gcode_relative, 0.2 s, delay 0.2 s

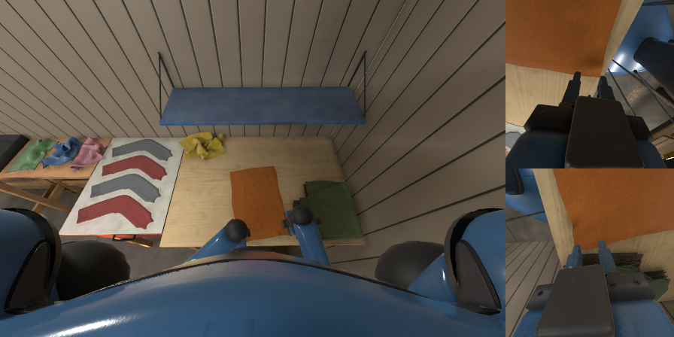R 287 -168 50, 8 1 -100, 98 18 8, 33. L 240 57 50, 9 2 -100, -98 -17 -9, 34. Base. Head 0 58. Camera 99 0 858, 53 0 -85, 0 -100 0

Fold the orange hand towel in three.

T1 G91 G1 X-1.8 Y-0.1 Z-0.8
T2 G91 G1 X-0.9 Y-1.0 Z-1.3
